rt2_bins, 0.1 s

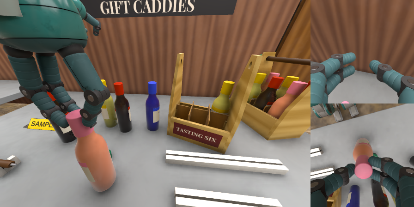R 323 121 193, 0 0 -100, 26 97 0, 18, tips 0 -18 145, 12 18 146, -12 17 146. L 660 262 332, 91 9 -41, 10 -99 0, 22, tips 0 20 145, 12 -19 147, -12 -19 146. Base. Head 2 29. Camera 199 3 284, 88 2 -48, 3 -100 0

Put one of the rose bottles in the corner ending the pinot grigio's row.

0 135 124 140 128 128 139 249 128 130 127 128 126 127 128 126 127 128 128 128 128 128 128 211 128 128 128 128 128 128 128 128 128 128 128 128 128 128
